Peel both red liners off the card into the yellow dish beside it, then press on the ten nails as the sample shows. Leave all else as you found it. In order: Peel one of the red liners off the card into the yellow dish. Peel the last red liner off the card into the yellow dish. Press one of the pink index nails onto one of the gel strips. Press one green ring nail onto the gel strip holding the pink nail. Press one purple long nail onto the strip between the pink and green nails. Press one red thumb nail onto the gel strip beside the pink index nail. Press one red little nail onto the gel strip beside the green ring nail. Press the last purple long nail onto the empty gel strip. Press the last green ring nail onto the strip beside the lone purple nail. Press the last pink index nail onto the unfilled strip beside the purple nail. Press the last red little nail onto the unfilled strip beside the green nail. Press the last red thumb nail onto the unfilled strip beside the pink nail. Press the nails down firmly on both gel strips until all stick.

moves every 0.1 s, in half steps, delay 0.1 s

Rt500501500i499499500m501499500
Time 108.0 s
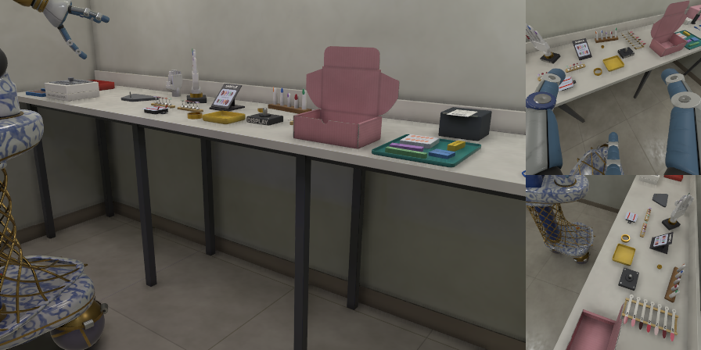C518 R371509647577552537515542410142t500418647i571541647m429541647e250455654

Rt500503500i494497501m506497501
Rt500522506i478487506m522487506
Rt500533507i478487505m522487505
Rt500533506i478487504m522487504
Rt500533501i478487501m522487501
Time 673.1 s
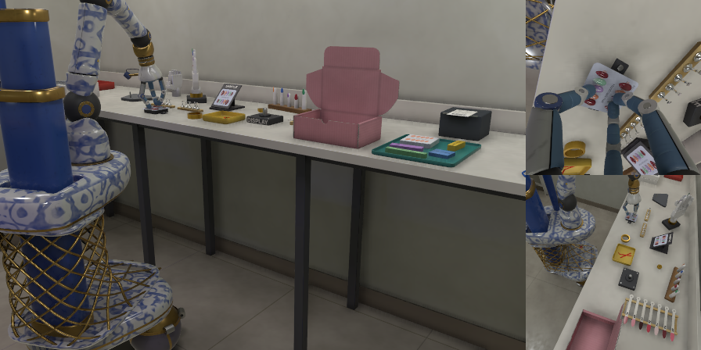C518 R394578737512598516560480577022t500460646i507504647m493504647e372483653

R500492500t500502501
R500492500t500505500
hold
hold
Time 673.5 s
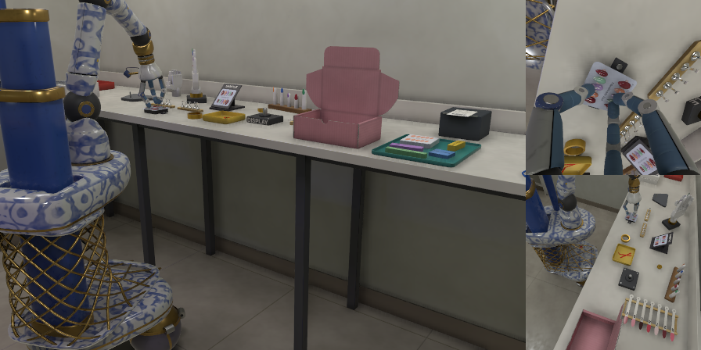C518 R394576737512598517560480577020t500463647i507504647m493504647e372483652

hold
Rt500501500
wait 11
R499502497
R499504497
R500506500
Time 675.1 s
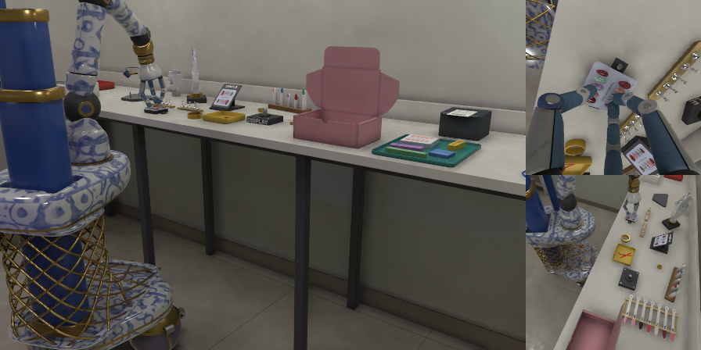C518 R394577736512598517560480577019t500464647i507504647m493504647e371483652

R500508500
hold
R500502500
R500502500
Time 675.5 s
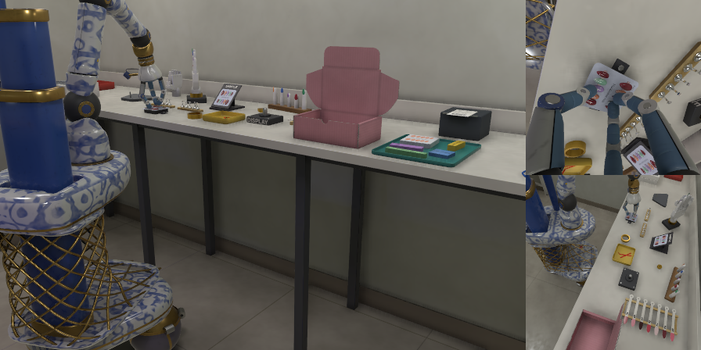C518 R394578736512598517560480577019t500464647i507504647m493504647e372483653

hold
Rt500501500
hold
Rt500501500
hold
Rt500502499
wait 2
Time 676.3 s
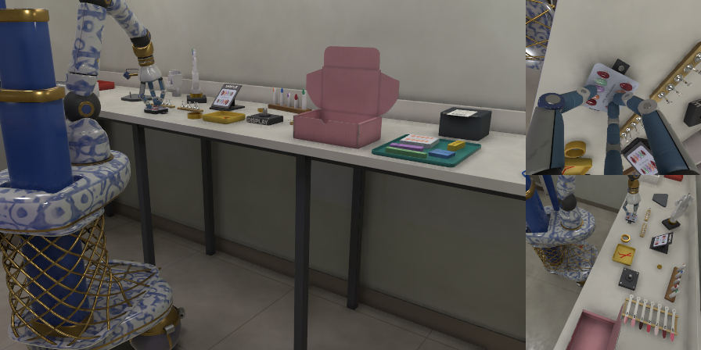C518 R394578736512598516560480577018t500465646i507504647m493504647e372483653

hold
R499494502t500499501
R496490503t500497501
R489492508
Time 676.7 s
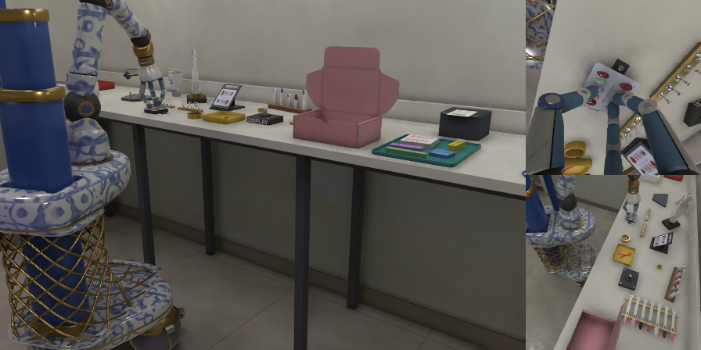C518 R393577737512598517560480577018t500466646i507504647m493504647e372483653

R485496512
R487502511
R493508505t500501500
hold
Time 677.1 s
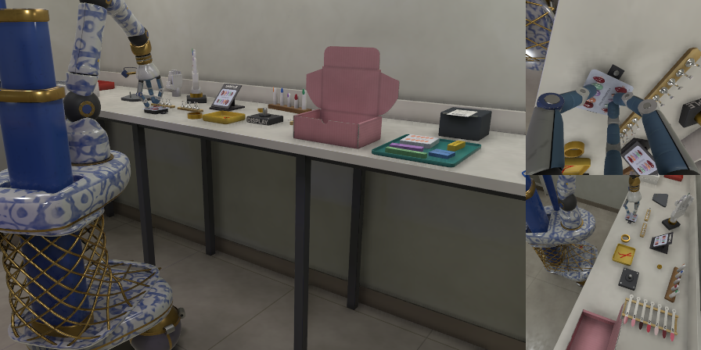C518 R391577739512598516560480577019t500464646i507504647m493504647e372484654

R500504500
hold
hold
hold
